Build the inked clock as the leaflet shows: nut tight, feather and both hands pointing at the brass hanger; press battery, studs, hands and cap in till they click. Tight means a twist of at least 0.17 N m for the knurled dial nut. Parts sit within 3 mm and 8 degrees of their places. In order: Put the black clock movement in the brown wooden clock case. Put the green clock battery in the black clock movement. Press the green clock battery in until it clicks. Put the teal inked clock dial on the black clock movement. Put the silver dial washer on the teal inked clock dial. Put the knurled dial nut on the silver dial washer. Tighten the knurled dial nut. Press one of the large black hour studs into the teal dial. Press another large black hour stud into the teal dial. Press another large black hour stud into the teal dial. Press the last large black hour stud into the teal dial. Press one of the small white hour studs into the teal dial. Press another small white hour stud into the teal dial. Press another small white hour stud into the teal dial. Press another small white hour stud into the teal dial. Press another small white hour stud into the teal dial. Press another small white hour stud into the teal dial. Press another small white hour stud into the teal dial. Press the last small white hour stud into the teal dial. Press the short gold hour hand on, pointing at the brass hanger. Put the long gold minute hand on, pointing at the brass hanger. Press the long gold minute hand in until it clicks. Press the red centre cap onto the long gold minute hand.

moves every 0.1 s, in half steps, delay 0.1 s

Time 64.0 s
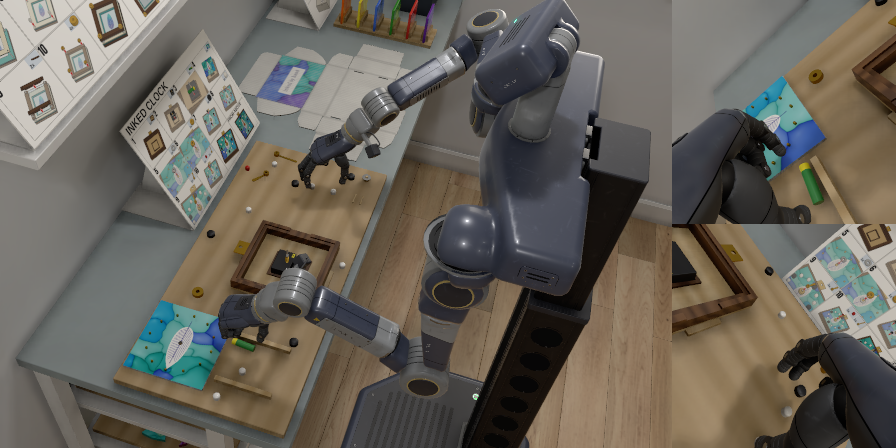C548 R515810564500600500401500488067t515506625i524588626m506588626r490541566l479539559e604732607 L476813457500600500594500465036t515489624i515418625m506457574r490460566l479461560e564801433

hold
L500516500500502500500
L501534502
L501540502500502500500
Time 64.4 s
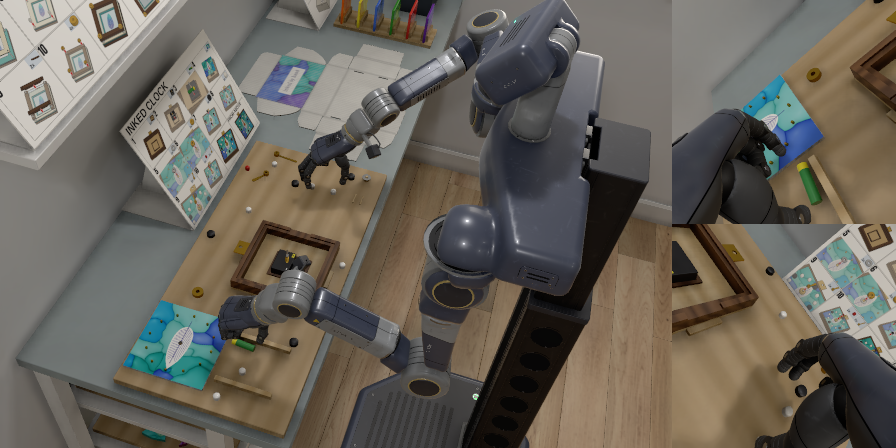C548 R515810564500600500401500487067t515506625i524588626m506588626r490541566l479539559e604732607 L476815457500600500593500464036t515489624i515418625m506457574r490460566l479461560e565801433

L500538500
L502532499
L502524499
L502512499
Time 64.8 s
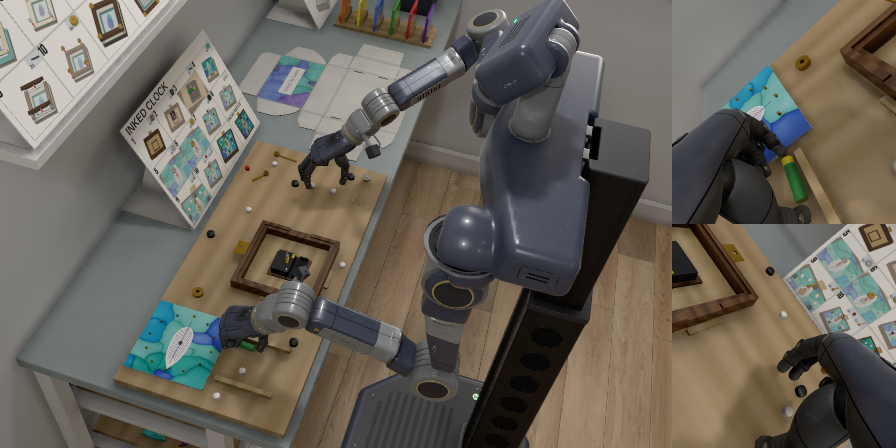C548 R515810564500600500401500487067t515506625i524588626m506588626r490541566l479539559e604732607 L476823458500600500593500463036t515489624i515418625m506457574r490460566l479461560e569801432

hold
hold
Lt500494500i500505500
hold
Li500505500
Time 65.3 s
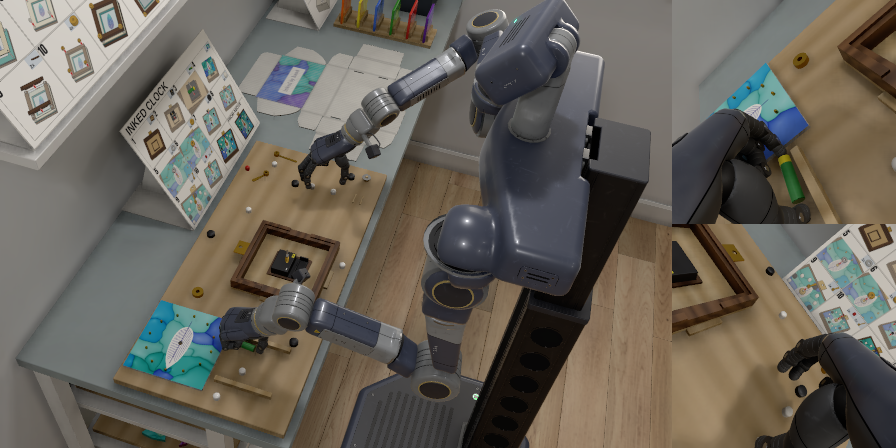C548 R515810564500600500401500487067t515506625i524588626m506588626r490541566l479539559e604732607 L476824458500600500593500463032t515486624i515421625m506457574r490460566l479461560e569801431

Lt499500500i500501500
Lt500495499i501506499m500500499r500500499l500500499
Lt501490499i501511499m500500497r500500497l500500497
Lt501487498i501513498l501500497
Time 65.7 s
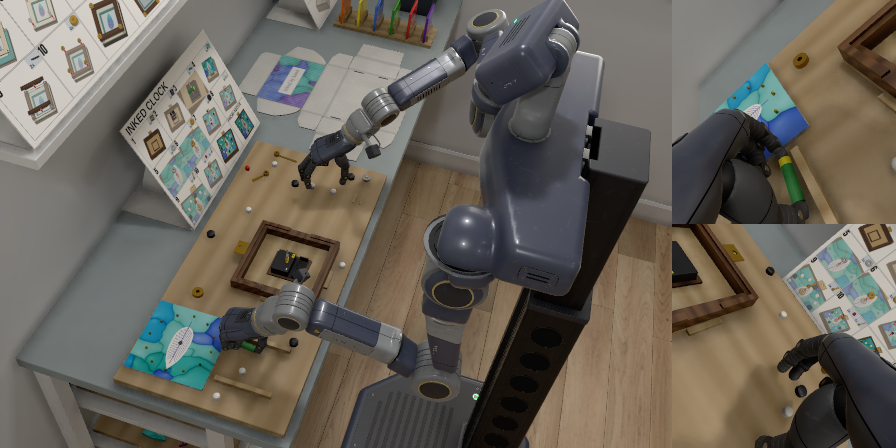C548 R515810564500600500401500487067t515506625i524588626m506588626r490541566l479539559e604732607 L476824458500600500593500463030t515484624i515423625m506457574r490460566l479461559e569801431

Lm500500497r500500497
Lt501486498i501513498m500500497r500500497l501499497
Lm500500497
Lm500500497r500500497l500500498
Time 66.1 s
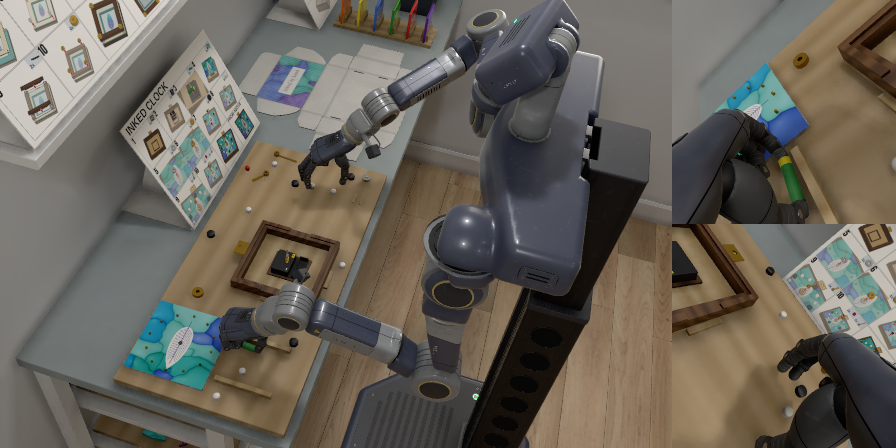C548 R515810564500600500401500487067t515506625i524588626m506588626r490541566l479539559e604732607 L476824458500600500593500463028t515484624i515424625m506456569r490460562l479460555e569801431

Lm500500497r500499497l500500498
hold
L502490499m500500497r500499497l500499498
L502474499
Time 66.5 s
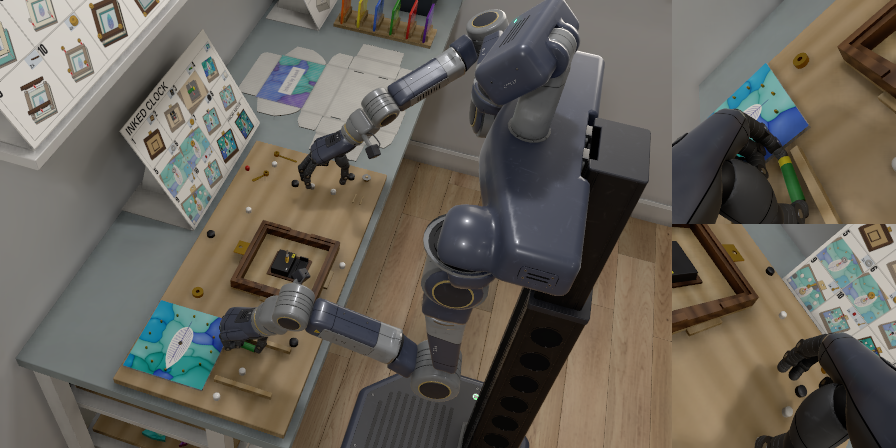C548 R515810564500600500401500487067t515506625i524588626m506588626r490541566l479539559e604732607 L476824458500600500593500463028t515484624i515424625m506456566r490459558l479460553e569801431

L505460507498506501500
L513450518497518502500m500499498r500499499l500499499
L520458532495530503500
L527478547491540504500
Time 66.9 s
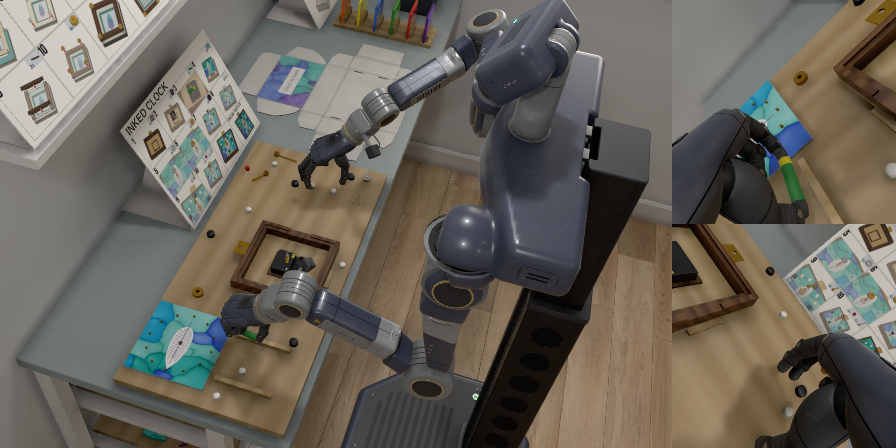C548 R515810564500600500401500487067t515506625i524588626m506588626r490541566l479539559e604732607 L477815461498600498589501455029t515484624i515424625m506456563r490458556l478459551e566801432

L531492552489544505500r499499499
L534498552491546508500
L534500552492546510500
L532500550494546509500
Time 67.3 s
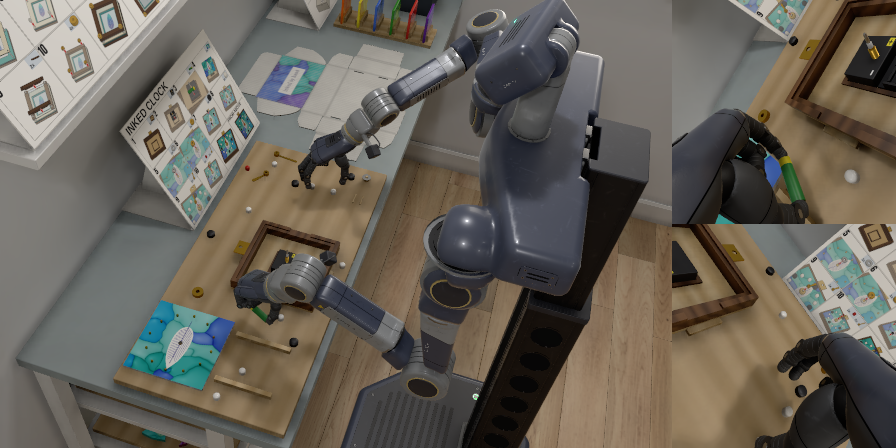C548 R515810564500600500401500487067t515506625i524588626m506588626r490541566l479539559e604732607 L484813472491599492569500427029t515484624i515424625m506455563r490457556l478458551e565801432

L532500550494546509500
L532500550494546509500
L532500550495546511500
L532500550496546512500
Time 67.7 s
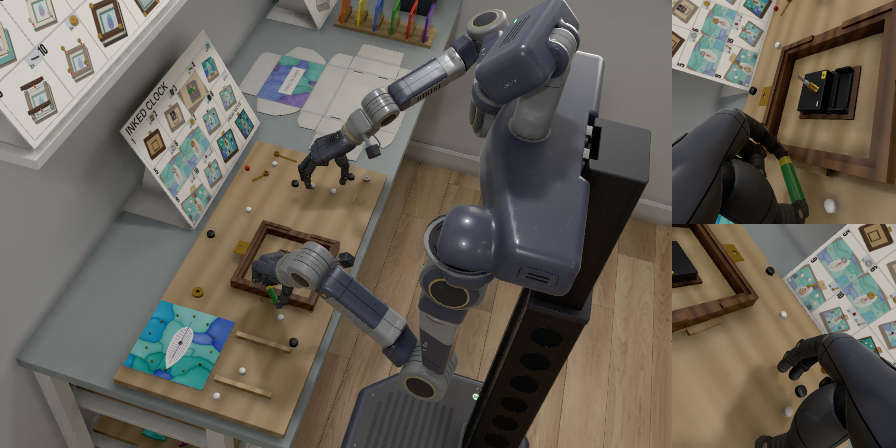C548 R515810564500600500401500487067t515506625i524588626m506588626r490541566l479539559e604732607 L490813484481598492539500408029t515484624i515424625m506455563r490457556l478458551e566801432

L532500550498546511500
L531498549498546511500
L533498548501544512500
L533500548501544512500
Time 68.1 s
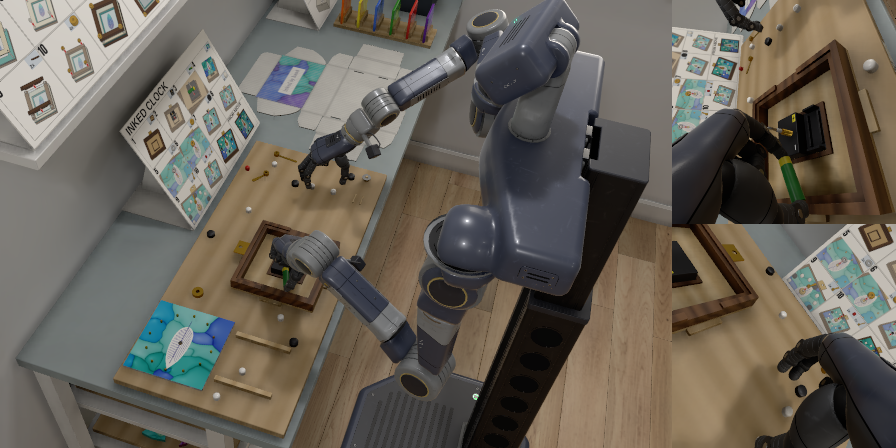C548 R515810564500600500401500487067t515506625i524588626m506588626r490541566l479539559e604732607 L497813496470595498505499400029t515484624i515424625m506455563r490457556l478458551e564801432

L531502544502542510500
L526504538504538509500
L519508528503530508500
L511514516501518504500
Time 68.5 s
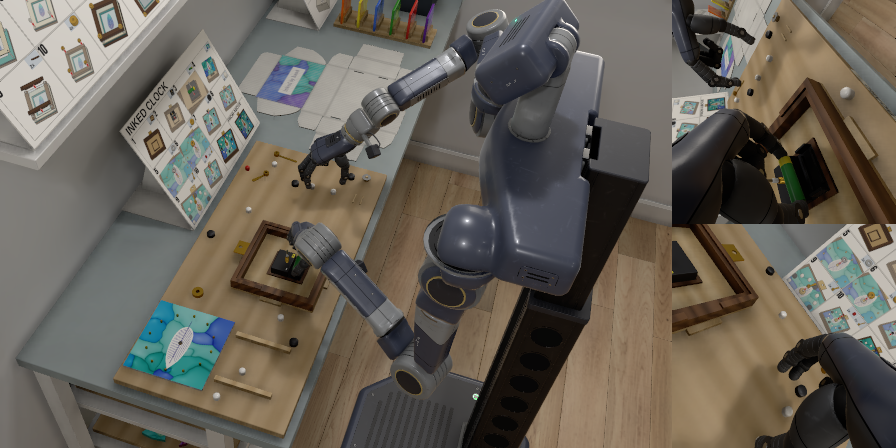C548 R515810564500600500401500487067t515506625i524588626m506588626r490541566l479539559e604732607 L503814506464593510474500403029t515484624i515424625m506455563r490457556l478458551e562801433

L506514508501508502500
hold
hold
hold
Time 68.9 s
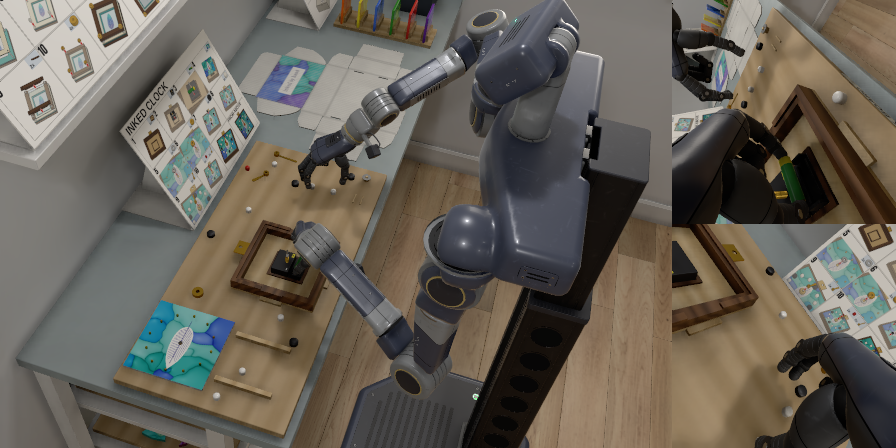C548 R515810564500600500401500487067t515506625i524588626m506588626r490541566l479539559e604732607 L504816508463592512469500405029t515484624i515424625m506455563r490457556l478458551e562801433

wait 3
L501498497
hold
hold
L501508497
L501516497
L501516497
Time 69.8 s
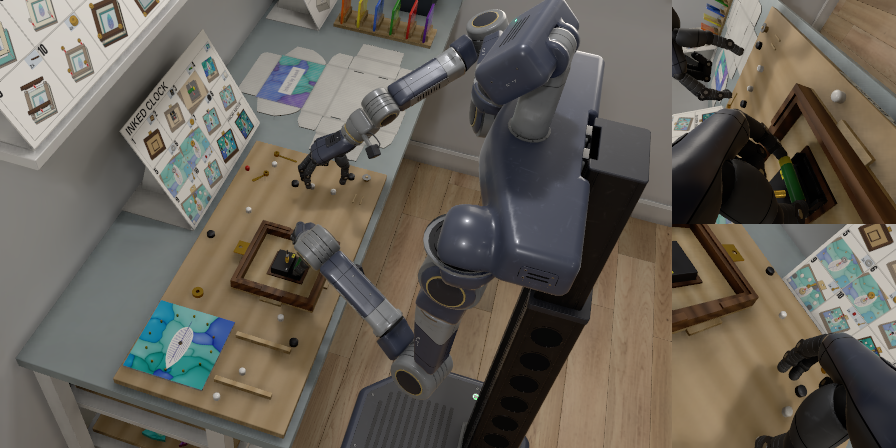C548 R515810564500600500401500487067t515506625i524588626m506588626r490541566l479539559e604732607 L503818508463592512469500405029t515484624i515424625m506455563r490457556l478458551e563801433

L501512497
hold
L501502497
hold
hold
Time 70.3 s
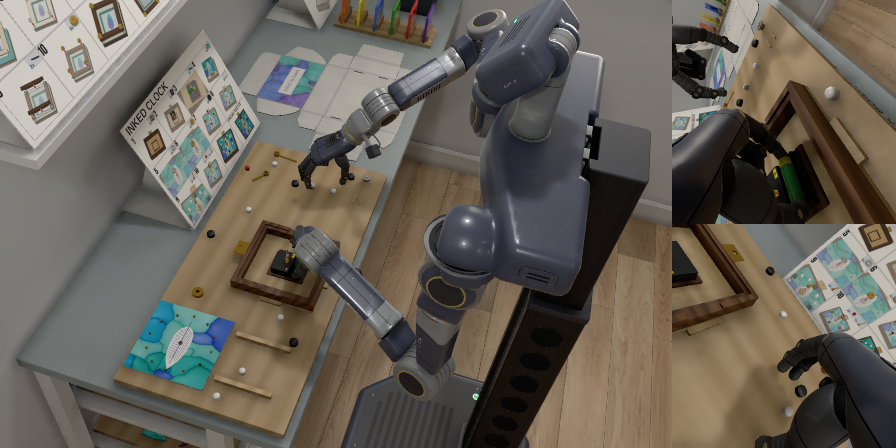C548 R515810564500600500401500487067t515506625i524588626m506588626r490541566l479539559e604732607 L503820508463592512469500405029t515484624i514423625m506455563r490457556l478458551e564801432

Lt500490499i501510499
Lt500497500i500503500
Lt500501500i500499500
Lt500502500i500498500
Lt500503500i500497500
L502500499t500503500i500496500
hold
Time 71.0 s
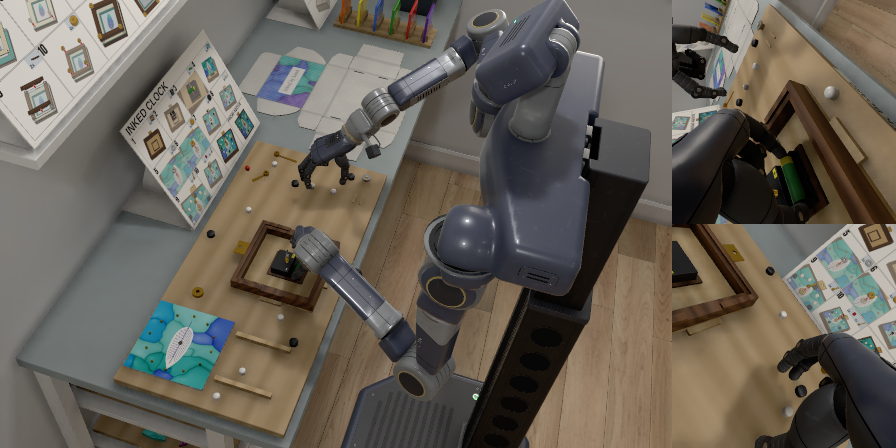C548 R515810564500600500401500487067t515506625i524588626m506588626r490541566l479539559e604732607 L503820508463592512469500405034t515487624i514421625m506455563r490457556l478458551e564801432

hold
hold
Lm500501504r500500503l501502502
L501496497i501500500m500502507r500501504l501502503
L499486498m500501509r500502507l501502506
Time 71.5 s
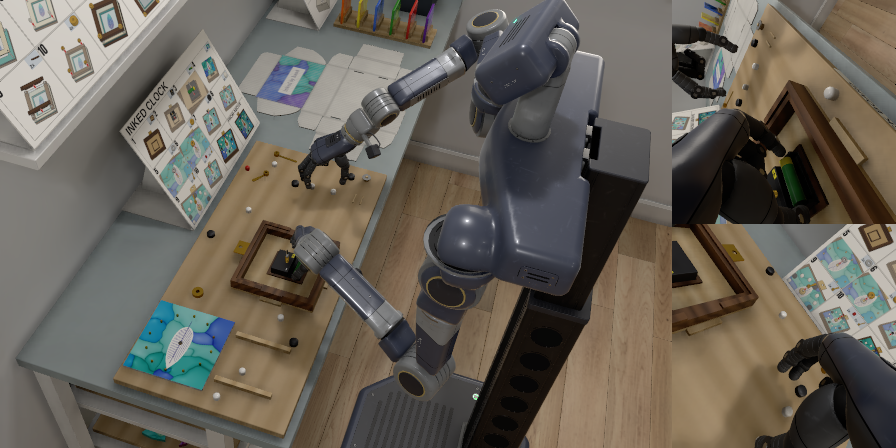C548 R515810564500600500401500487067t515506625i524588626m506588626r490541566l479539559e604732607 L503820508463592512469500405036t515488624i514418625m506456565r490458557l478460552e564801432

L497478499
L499484498m500499504r500500503l500500503
Lr500500502l500500502
Lr500500502
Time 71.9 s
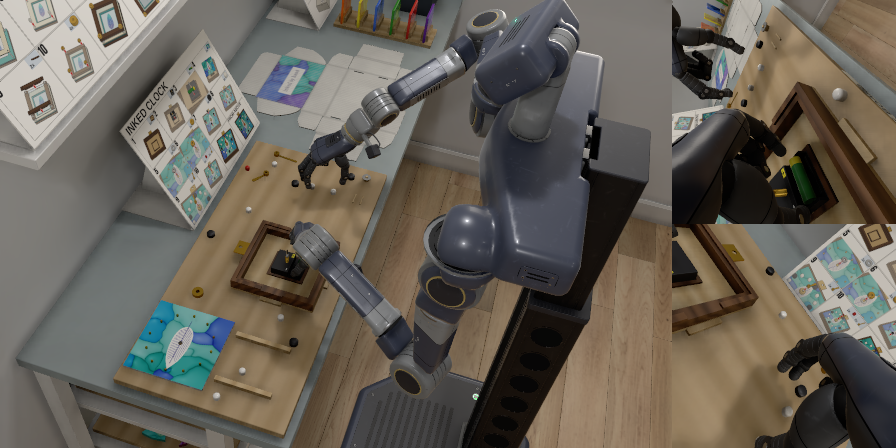C548 R515810564500600500401500487067t515506625i524588626m506588626r490541566l479539559e604732607 L503817508463592512469500405036t515489624i515418625m506457573r490459563l479461558e562801433

Lm500500501l500500502
Lt500496500i500504500r500500502
Lt500495500i500505500
Lt500495500i500505500l501500500
Lt500496500i500505500
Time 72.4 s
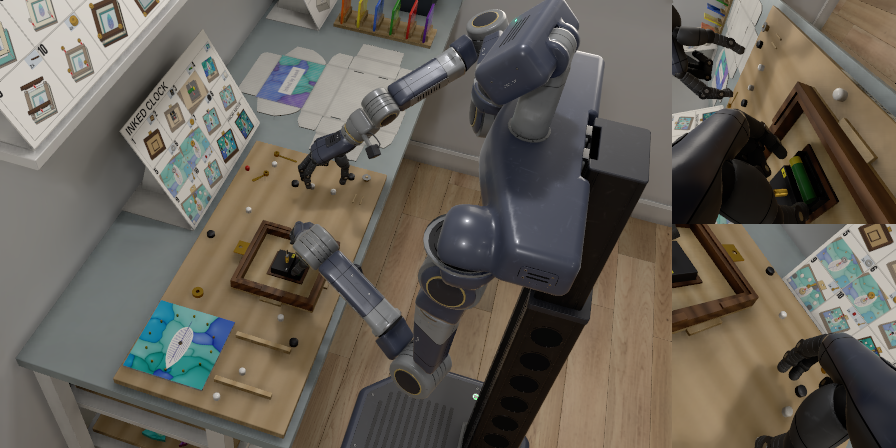C548 R515810564500600500401500487067t515506625i524588626m506588626r490541566l479539559e604732607 L503817508463592512469500405030t515485624i515422625m506456574r490459566l478461560e562801433

Lt500496500i500505500
Lt500496500i500505500
Lt500496500i500505500
Lt500496500i500505500
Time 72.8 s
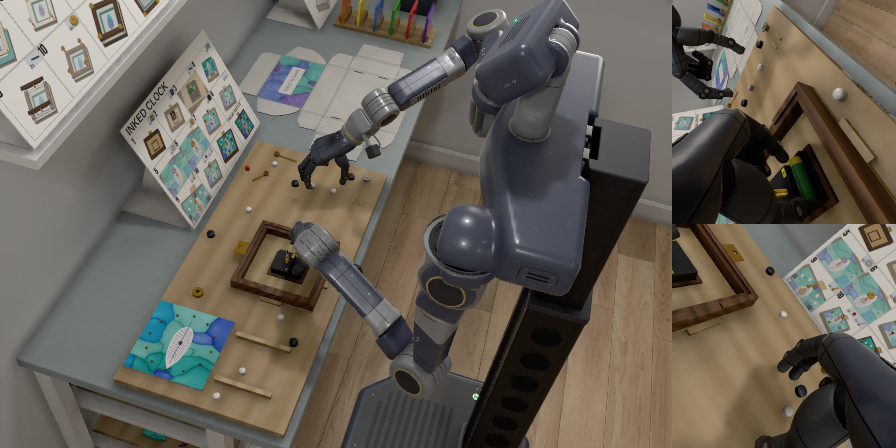C548 R515810564500600500401500487067t515506625i524588626m506588626r490541566l479539559e604732607 L503817508463592512469500405023t515480624i515428625m506456574r490459566l479461560e562801433

Lt500496500i500505500
Lt500496500i499500500
Lt500496500i500499500
Lt500495500
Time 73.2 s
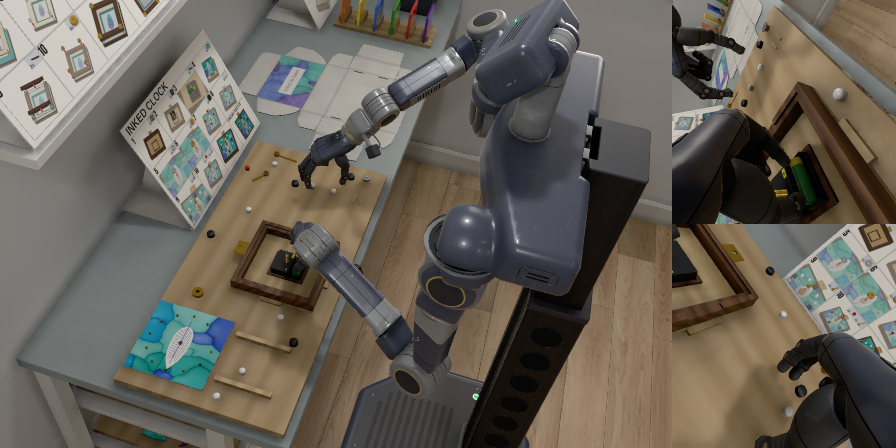C548 R515810564500600500401500487067t515506625i524588626m506588626r490541566l479539559e604732607 L503817508463592512469500405017t515476624i515431625m506456574r490459566l479461560e562801433

Lt500495500
Lt501493498i501508498m500500499r500500499l500500499
Lt501487496i501515496m500500497r500500497l500500497
Lt501486496i501514496l501500497
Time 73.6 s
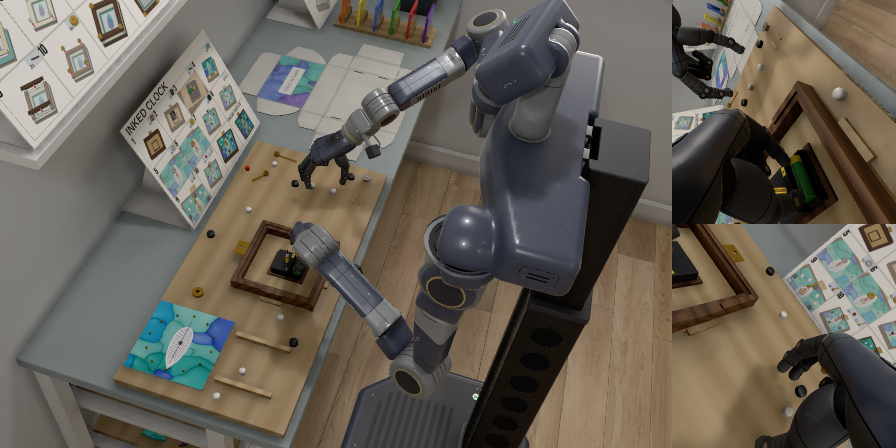C548 R515810564500600500401500487067t515506625i524588626m506588626r490541566l479539559e604732607 L503817508463592512469500405012t515473624i516435624m506456573r490459566l479461559e562801433

Lt501485496i501510497m500500497r500500497
Lt502483495i501507498m500500497r500500497l501499497
Lt502482494i501507498m500500497
Lt503482494i501506498m500500497r500500497l500500498
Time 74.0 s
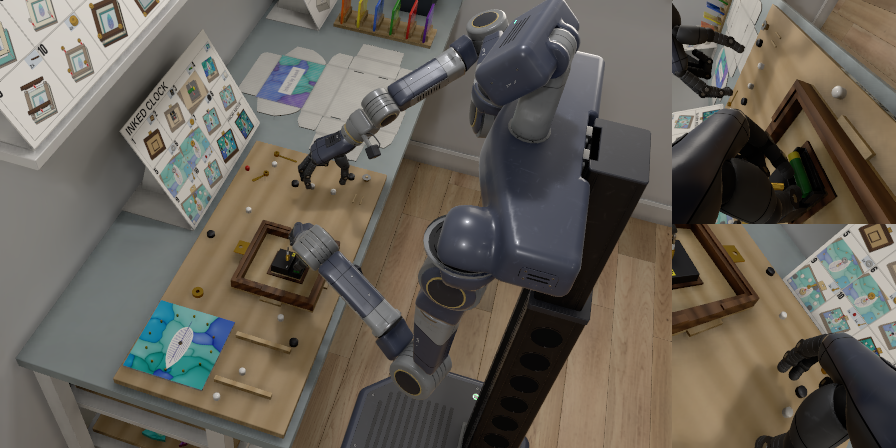C548 R515810564500600501401500487067t515506625i524588626m506588626r490541566l479539559e604732607 L502817507463592511469499405001t514468623i517449620m506456569r490459562l479460555e562801433

L503500501500500500500m500500497r500499497l500500498
Lt503483494m500500497l500500498
Li500500499m500500497r500499497l500499498
hold
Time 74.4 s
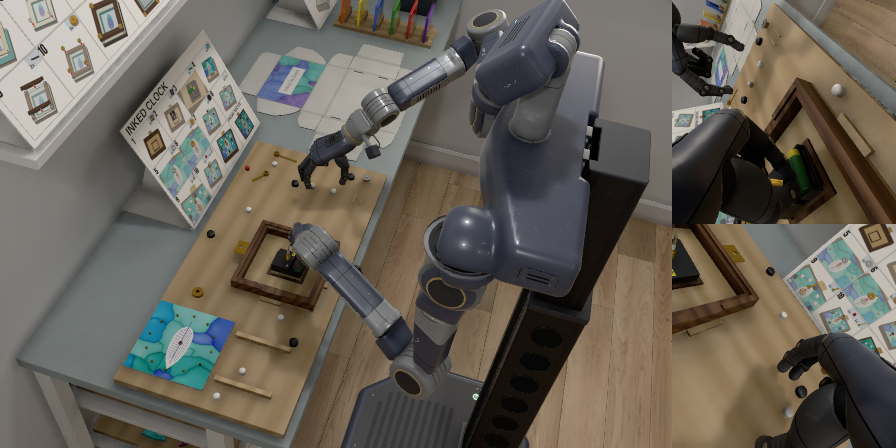C548 R515810564500600501401500487067t515506625i524588626m506588626r490541566l479539559e604732607 L502816507462592511470499405000t515465622i518453619m506456565r490459558l479460553e562801433

Lm500499498r500499498l500499499
Ll500499499
Lm500499499r500499499
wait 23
L504502502
L502504499
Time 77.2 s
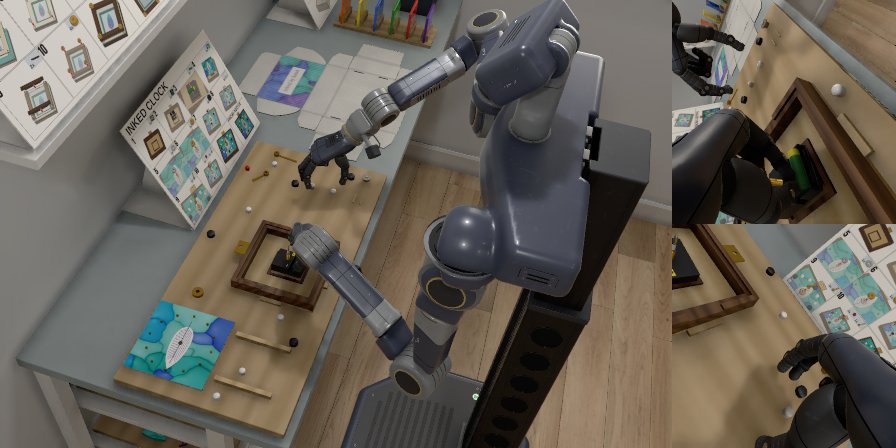C548 R515810564500600501401500487067t515506625i524588626m506588626r490541566l479539559e604732607 L502816507462592511470499405000t515465622i518453619m507455563r490457556l478458551e562801433

L502504496i500501500
L502504496t502487495
L502504496
L501504494
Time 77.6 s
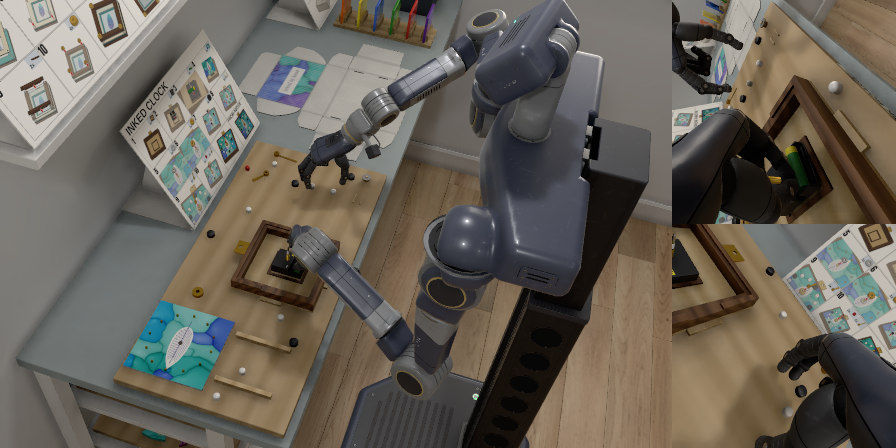C548 R515810564500600500401500487067t515506625i524588626m506588626r490541566l479539559e604732607 L502817505463592511469499405000t515462621i518451619m507455563r490457556l478458551e563801433

hold
L502502496t502498499i500495502m500499498r499499498l500499499
Lt500507503i498487506m500502508r500502507l501502506
Li498490505m500502512r500503511l501503509
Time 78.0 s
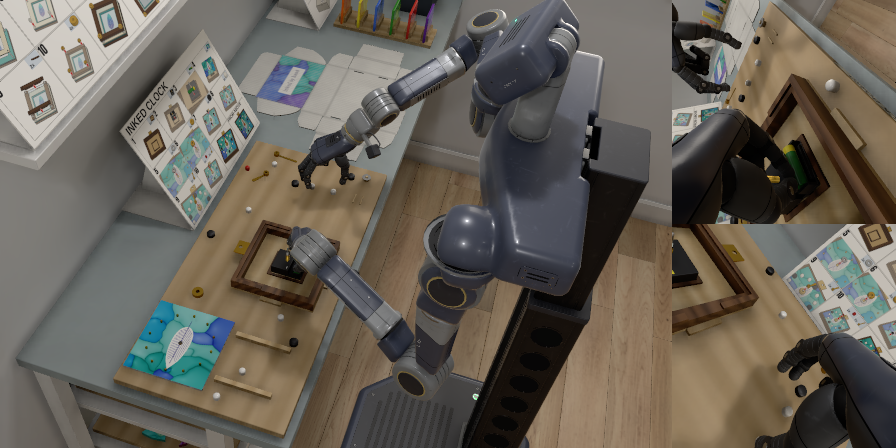C548 R515810564500600500401500487067t515506625i524588626m506588626r490541566l479539559e604732607 L502818505463592511469499405000t515461621i518448621m507455562r490457555l478458551e563801432

hold
Lt500502501i499498502r500500504
Li499499502
Li500500501
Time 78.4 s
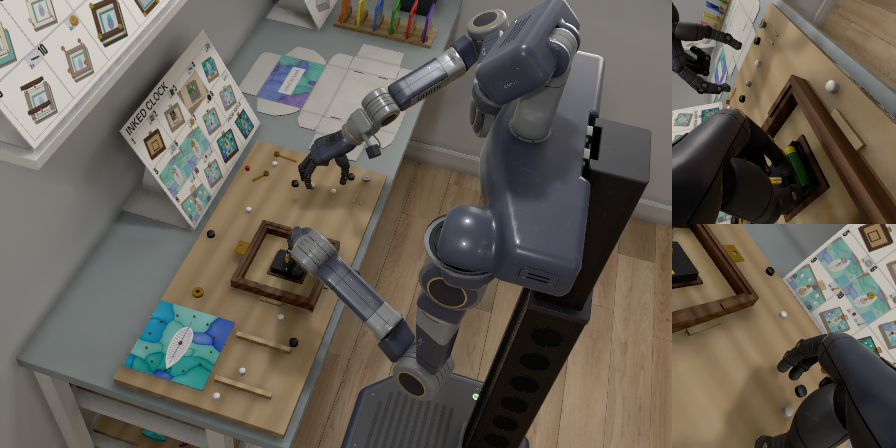C548 R515810564500600500401500487067t515506625i524588626m506588626r490541566l479539559e604732607 L502817505463592512469499405003t514468624i516444625m507457574r490460566l479461559e563801432

Li500502501
L501502497i500503501
L501494497i500504500
L501488502t501492499i501506498
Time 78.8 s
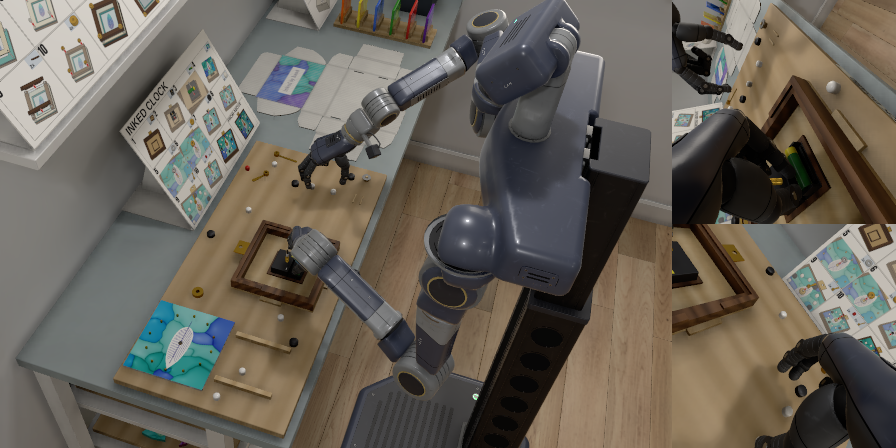C548 R515810564500600500401500487067t515506625i524588626m506588626r490541566l479539559e604732607 L502817505463592511469499405001t515468624i516446626m507457574r490460566l479461559e563801432

L504488509t502483495i503514494m500500497r500500497l500500498
L507494514503500501500t503476491i504520490l501500497
L509498516t500498501i499498501m500500501r500500501l500500501
L508500512i499496501l500500502
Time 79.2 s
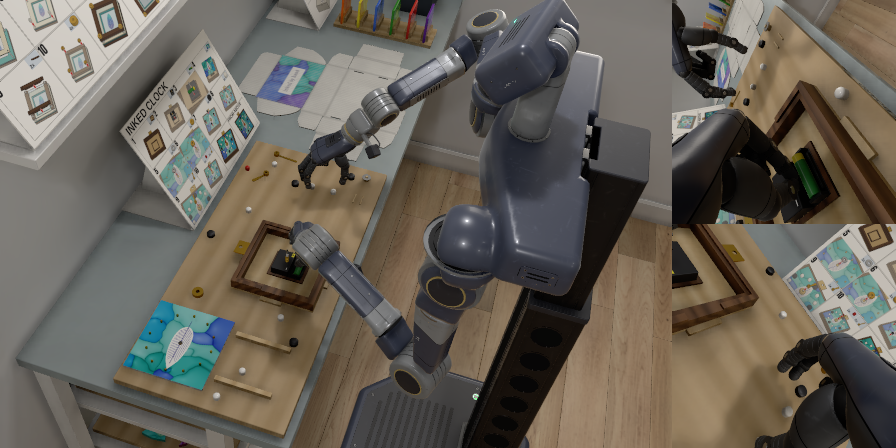C548 R515810564500600500401500487067t515506625i524588626m506588626r490541566l479539559e604732607 L503815508463592512469500405000t515461623i518452624m507457572r490460564l479461557e562801433

L505498507500502500500t500498501
L503498501t500498499i500501500
Lt502489496i502511496m500500498r500500498l500500498
Lt503481492i504521491m500500497r500500497l501500497
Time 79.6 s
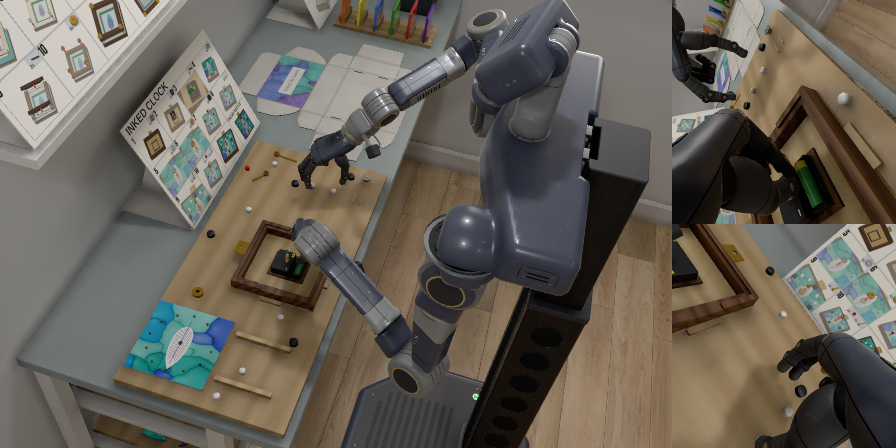C548 R515810564500600500401500487067t515506625i524588626m506588626r490541566l479539559e604732607 L503815509463592512468500405000t514460624i517448626m507457574r490460566l479461560e561801433

Lt502483493i503518492m500500497r500500497
Lt501493497i501507497m500500497r500500497l501499497
Lt501499499i501501499m500500497r500500497
Lm500500497r500500497l500500498
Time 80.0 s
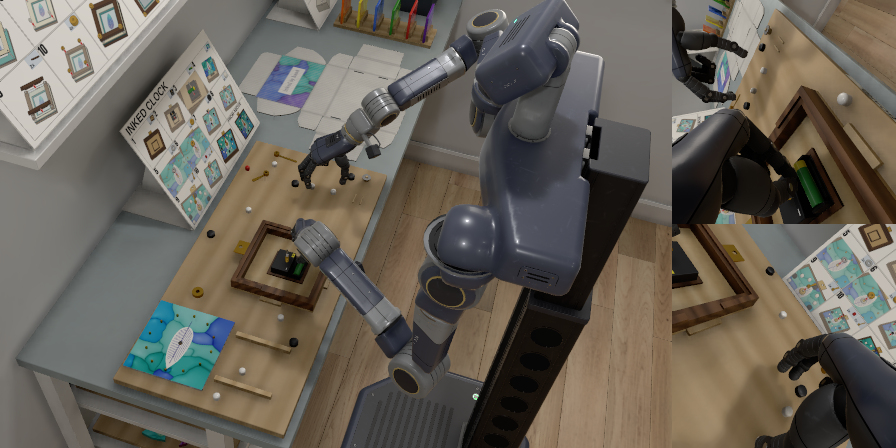C548 R515810564500600500401500487067t515506625i524588626m506588626r490541566l479539559e604732607 L503815509463592512468500405000t514460624i517450625m507457570r490460562l479460556e561801433

Lt501499499m500500497r500499498l500499498
Ll500499499
Li500502500
L501500497m500500501l500500501
L501506497t501498500r499500501
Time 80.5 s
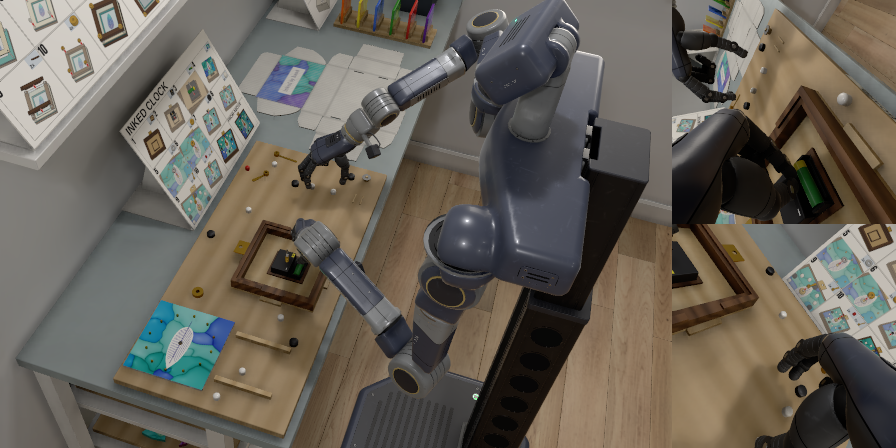C548 R515810564500600500401500487067t515506625i524588626m506588626r490541566l479539559e604732607 L503815509463592512468500405000t514461623i517449625m507456567r490459560l479459554e561801433

L501512497t501497500
L502514499i500502499
L502512499
L501516497t501497499i500502499
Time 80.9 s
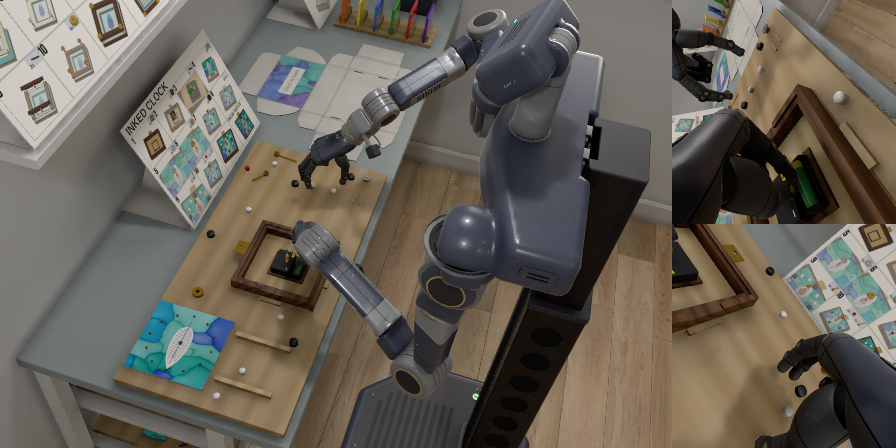C548 R515810564500600500401500487067t515506625i524588626m506588626r490541566l479539559e604732607 L504817509463592513468500405000t514461624i517450625m507456568r490459561l479459555e562801433

L498518497
L499520496t501493498i501507498
L499522496t503483494i503515494
Lt504476490i505522489m500499498r500499498l500500499
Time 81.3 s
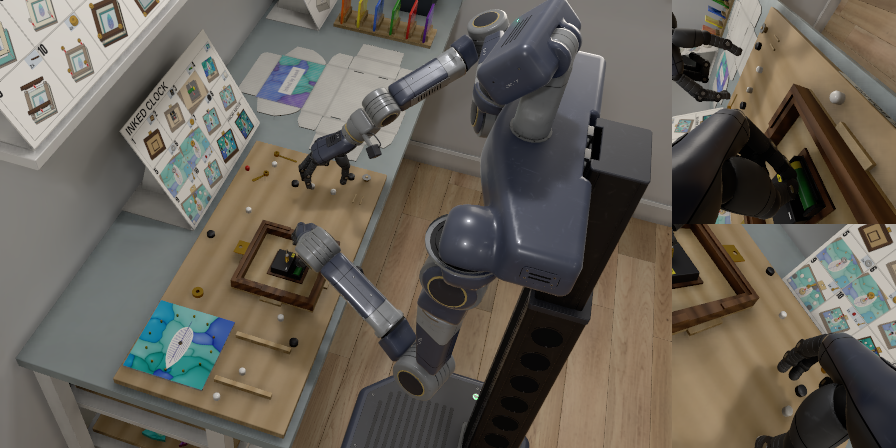C548 R515810564500600500401500487067t515506625i524588626m506588626r490541566l479539559e604732607 L504819509462592514468501405000t514461624i517450625m507456568r490459561l479459555e563801432

Lm500500497r500499497l500499498
Lm500500497
Lm500500497r500499498l500499498
Li504520490m500499498r500499498
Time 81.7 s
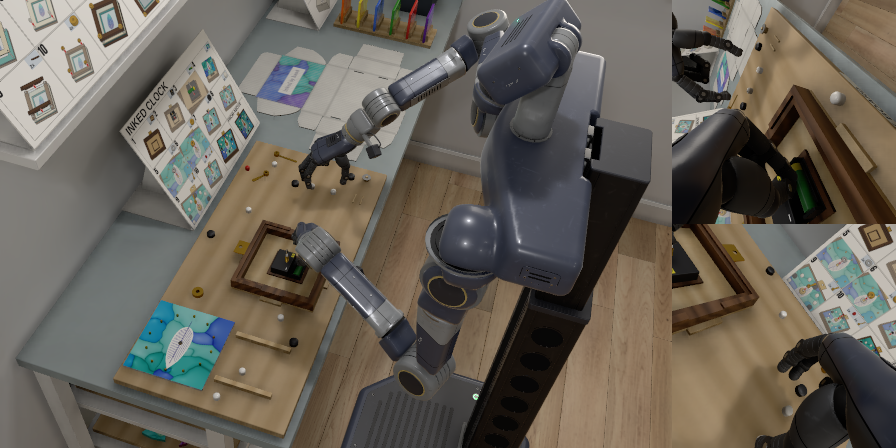C548 R515810564500600500401500487067t515506625i524588626m506588626r490541566l479539559e604732607 L504819510462592514468501405000t512460623i517452624m507456565r490458558l478458553e563801432

Ll500500499
Lm500499499r500499499
L498518494
L497502495l501500499
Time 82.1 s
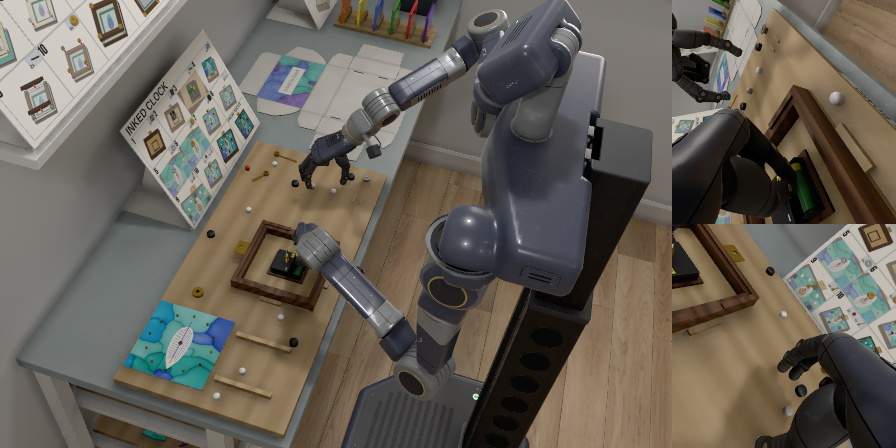C548 R515810564500600500401500487067t515506625i524588626m506588626r490541566l479539559e604732607 L504819510462592514468501405000t512460623i517452624m507455563r490457556l478458551e563801432

L495484493
L495456493498498497500i504521489
L496436491498496494500
L489448484496490483500
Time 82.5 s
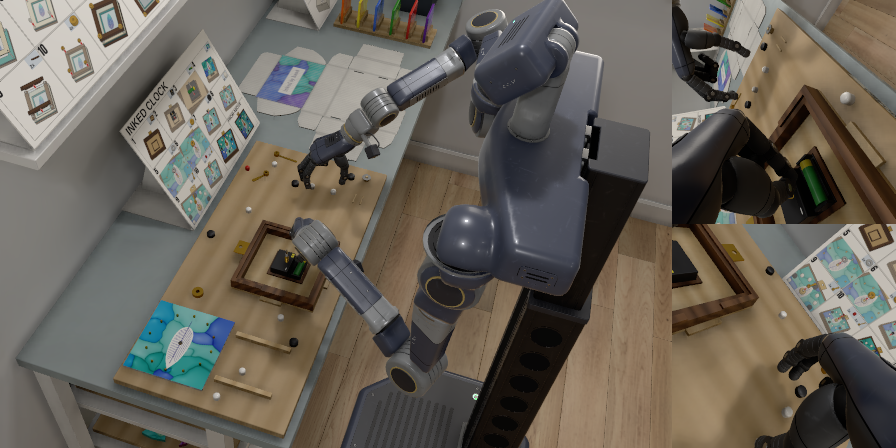C548 R515810564500600500401500487067t515506625i524588626m506588626r490541566l479539559e604732607 L503813509464593512469500405000t512459623i517452625m507455563r490457556l478458551e560801434

L480468475493486473500
L475478471493484469500
L473482472494482470500
L476484473493484473500t504486495i502513494m500499498r500499498l500499499
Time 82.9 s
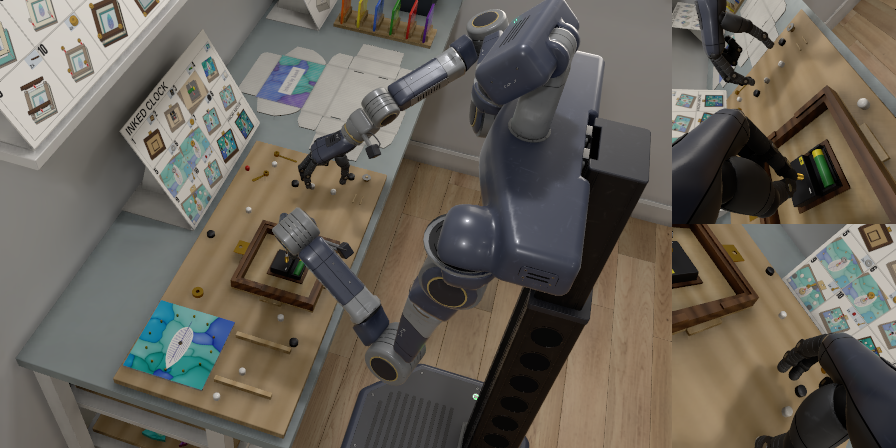C548 R515810564500600500401500487067t515506625i524588626m506588626r490541566l479539559e604732607 L499806503483598505480501402000t512459623i518452624m507455563r490457556l478458551e550799439

L480486475496488476500t503495498i501504498m500499497l500499498
L487490482497490482500t503499500i500499500m500501500r500500499l500499500
L492494488499494488500t502499499m500502503r500501502l501501502
L495496493498496494500m500502505r500502504l501502504
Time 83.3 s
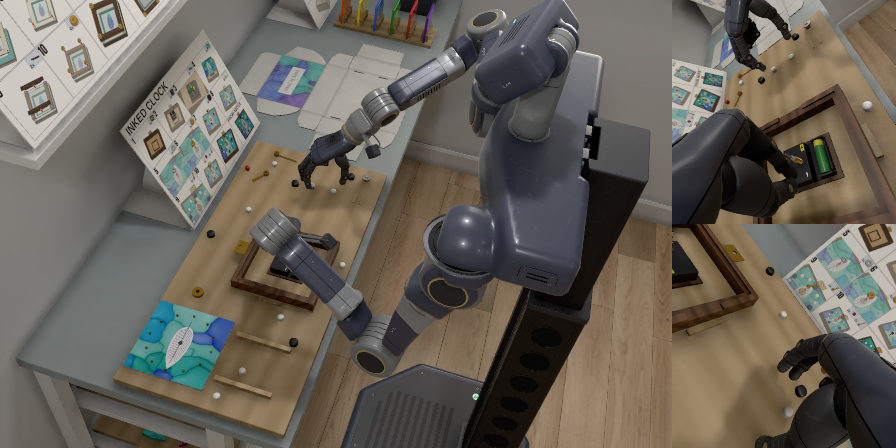C548 R515810564500600500401500487067t515506625i524588626m506588626r490541566l479539559e604732607 L496803499498600501489501401000t513460624i518449625m507455561r490456555l478457550e543797441

Lm500501505r500502504
L503498498500500500500i500502499r500501503l500501503
Lm500500502
L501500497
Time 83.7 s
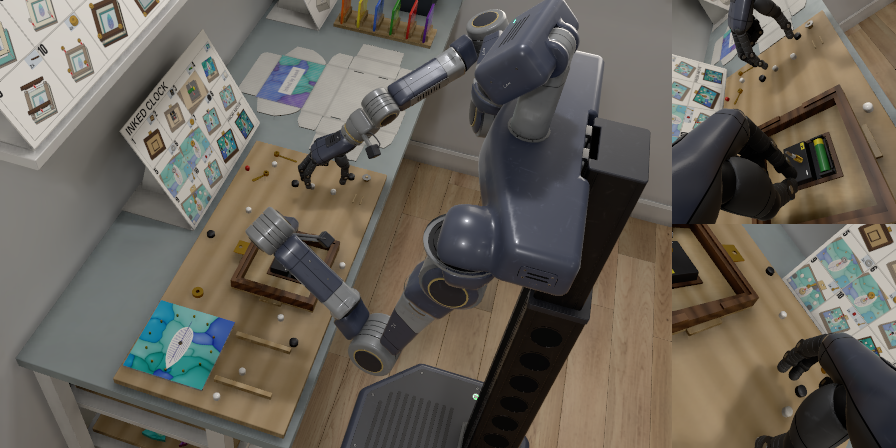C548 R515810564500600500401500487067t515506625i524588626m506588626r490541566l479539559e604732607 L495803499500600500490500400000t513461623i518449625m507456567r490458559l478460554e542797442

Rt500498500i499503500m500495498 Lm500500501
Rt500493500i496509500m499478490
Rt500487499i493514499m499464472
Rt500485498i493514498m500465460
Rt500489498i497508498m500480464 Lr500500501
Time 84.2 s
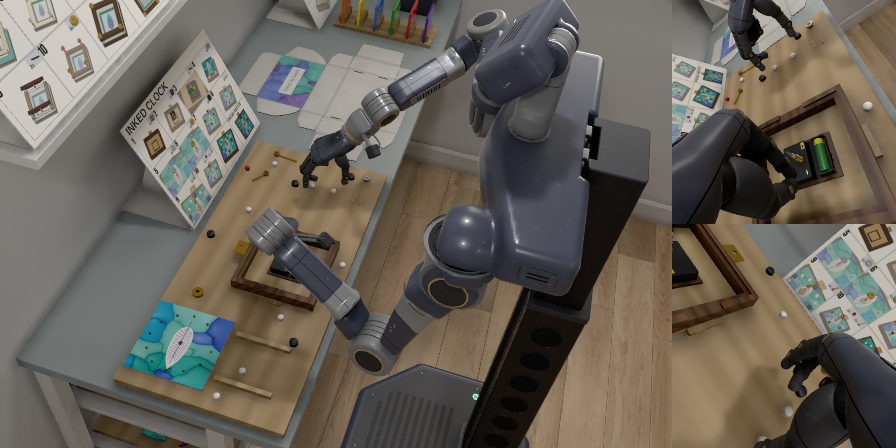C548 R515810564500600500401500487066t515499625i520597626m506563613r490541566l479539559e604732607 L495803499500600500490500400000t513461623i518449625m507456568r490458560l478460554e542797441

Ri498503499m501493479
hold
Rm501500496
Rm500500498 Li500503500
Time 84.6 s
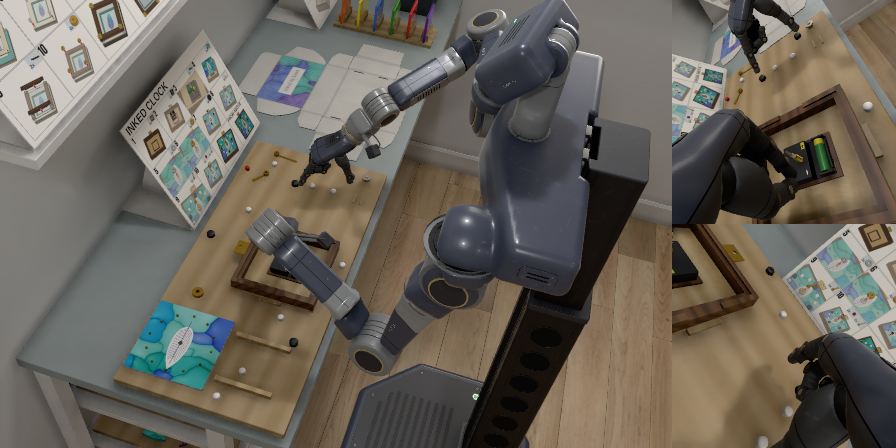C548 R515810564500600500401500487071t515488623i516606624m506543576r490541566l479539559e604732607 L495803499500600500490500400000t513461623i518449625m507456568r490458561l478460555e542797441

hold
Lt501500501i500498501
Lt501512503i499484503m500500502
Lt500532503i498463502m500500504r500501502l501500501
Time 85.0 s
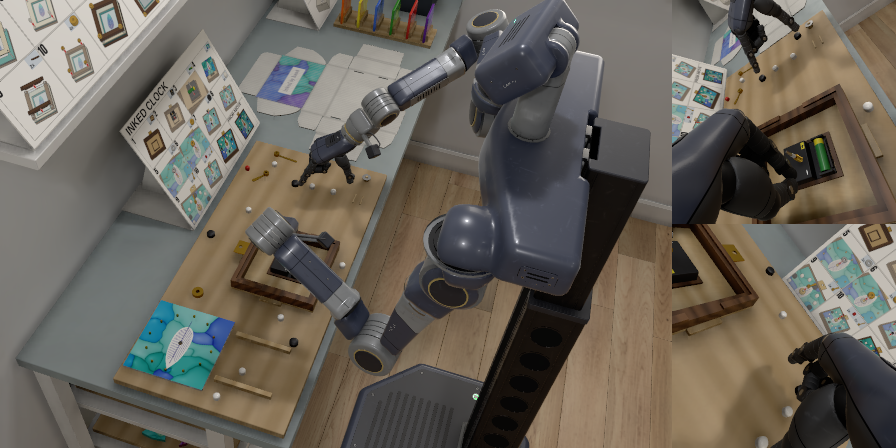C548 R515810564500600500401500487071t515488623i515606624m506543574r490541566l479539559e604732607 L495803499500600500490500400000t513461623i517449626m507456568r490458561l478460555e542797441

Lt501542501i499453498m500500505r500500502l501501503
Lt501535498m500500504r500500503l501502503
Lt501522496i500480496l500501503
Li499488496r500500502
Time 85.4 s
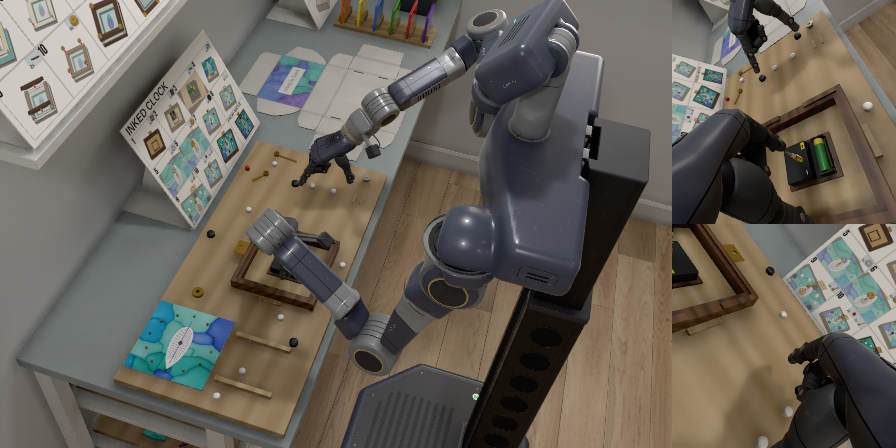C548 R515810564500600500401500487071t515488623i515606624m506543574r490541566l479539559e604732607 L495803499500600500490500400055t515502626i516406627m507457573r490459563l479461557e542797441

hold
Lr500501501l500500501
Lr500501501
hold
hold
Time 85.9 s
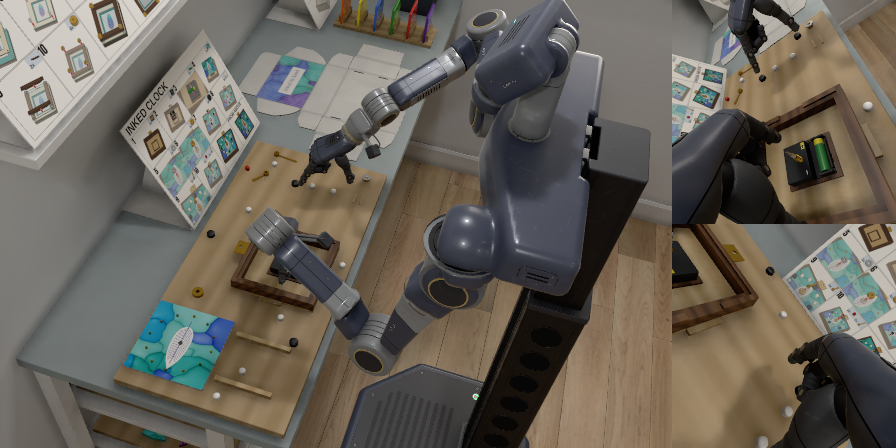C548 R515810564500600500401500487071t515488623i515606624m506543574r490541566l479539559e604732607 L495803499500600500490500400069t515512623i515399625m507456574r490460566l479461559e542797441

R495488489500498500500t500514502i499492502 L492502488500498500500t500488501i500507500
R486480476500496500500t501517500i500489502 L481504476500494500500t500484501i500511501
R467484452500492500500t500516496i500486500 L470506467500492500500t500487498i500511499
R453492433500488500500t500511489i500489494 L463510460500492500500t500490493i500510490
